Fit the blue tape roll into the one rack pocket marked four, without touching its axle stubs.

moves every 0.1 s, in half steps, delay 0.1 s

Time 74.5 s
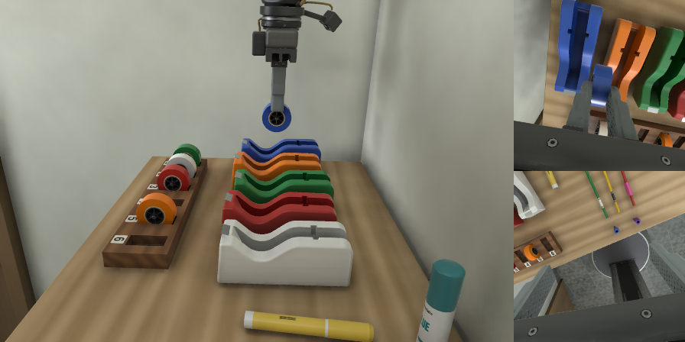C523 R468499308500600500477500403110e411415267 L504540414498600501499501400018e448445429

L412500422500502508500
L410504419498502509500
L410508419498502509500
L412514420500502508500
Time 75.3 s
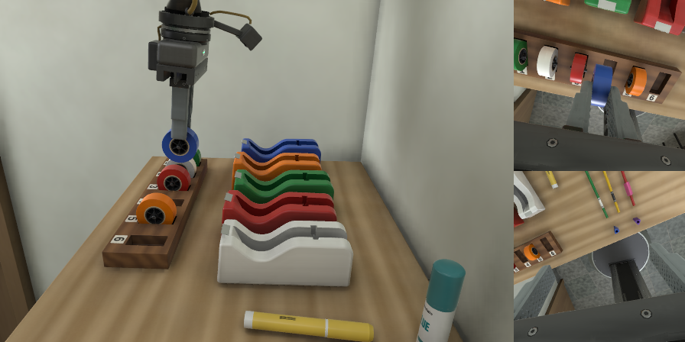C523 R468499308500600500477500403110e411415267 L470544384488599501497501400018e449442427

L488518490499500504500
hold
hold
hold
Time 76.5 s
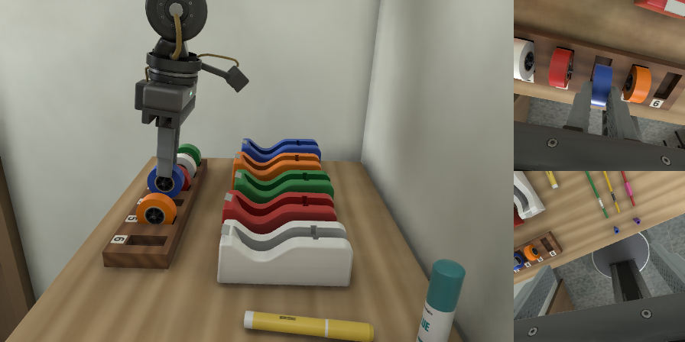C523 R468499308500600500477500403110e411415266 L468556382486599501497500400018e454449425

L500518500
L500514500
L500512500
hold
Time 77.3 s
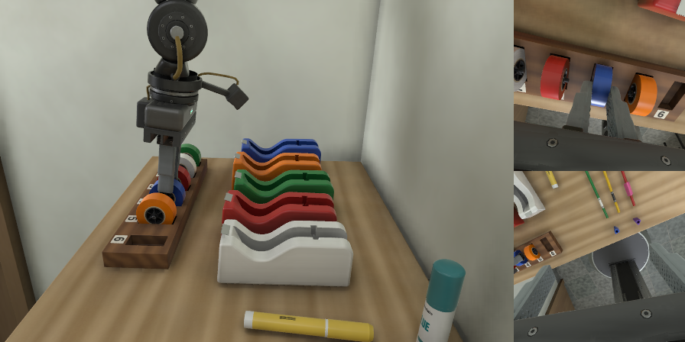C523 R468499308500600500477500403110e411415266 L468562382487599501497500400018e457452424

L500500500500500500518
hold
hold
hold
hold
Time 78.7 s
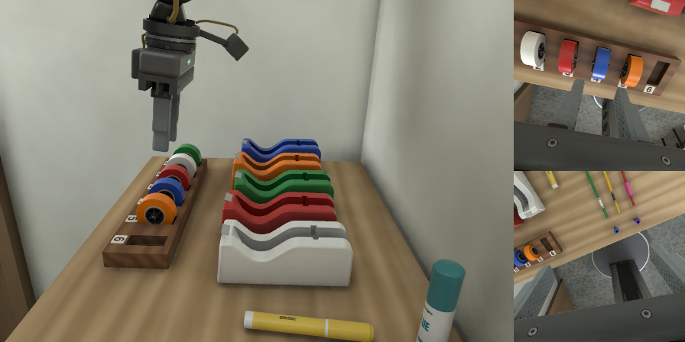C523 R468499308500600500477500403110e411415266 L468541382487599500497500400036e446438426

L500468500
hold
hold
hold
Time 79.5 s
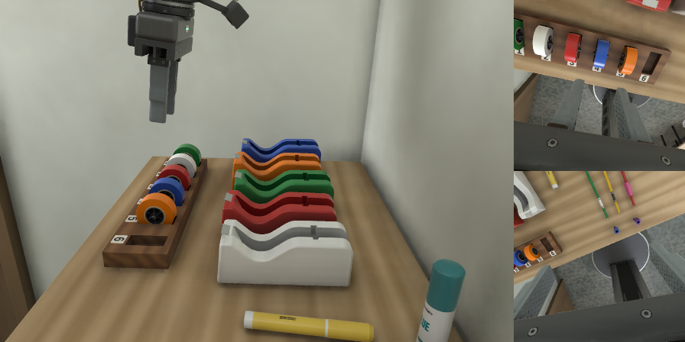C523 R468499308500600500477500403110e411415266 L468535382487599501497500400036e444436426

hold
L500500500
hold
hold
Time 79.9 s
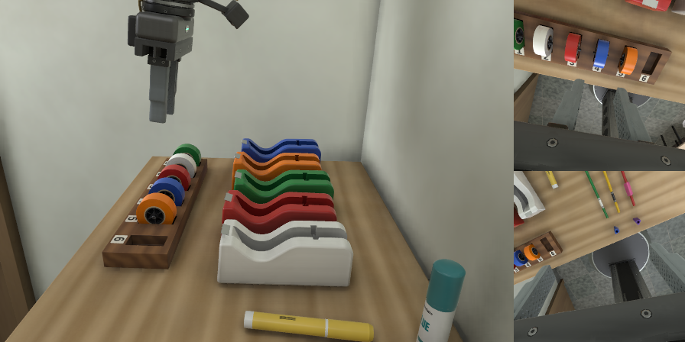C523 R468499308500600500477500403110e411415266 L468535382487599501497500400036e444436426

done
